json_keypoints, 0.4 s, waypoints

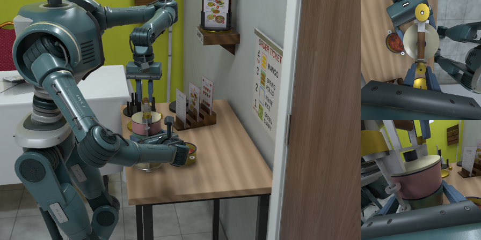R 302 -47 108, -52 84 -12, 85 53 0, 95. L 294 9 220, 0 0 -100, -100 7 0, 25. Base. Camera 463 -1502 812, -3 91 -41, 100 3 -1
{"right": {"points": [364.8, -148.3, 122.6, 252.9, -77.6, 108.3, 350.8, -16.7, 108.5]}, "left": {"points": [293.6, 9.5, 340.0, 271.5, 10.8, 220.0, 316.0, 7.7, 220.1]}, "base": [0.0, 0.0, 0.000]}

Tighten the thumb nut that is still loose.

{"right": {"points": [364.7, -148.0, 122.6, 254.6, -76.4, 108.4, 348.3, -17.7, 108.2]}, "left": {"points": [293.6, 9.4, 340.0, 264.1, 11.9, 220.0, 323.5, 6.5, 220.1]}}
